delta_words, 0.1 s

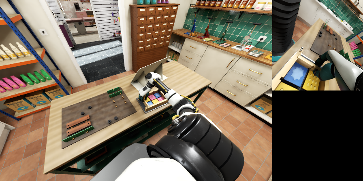R 68 640 501, 3 100 -3, -91 1 -41, 6, tips 15 36 124, 23 57 126, 7 57 125, -10 43 56, -22 42 51. Base. Head -40 46. Camera 693, 0 72 69, 100 0 0

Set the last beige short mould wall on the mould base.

R down 1 open 4t500497500i500503500m500503500r500500500l501500500 B500500500
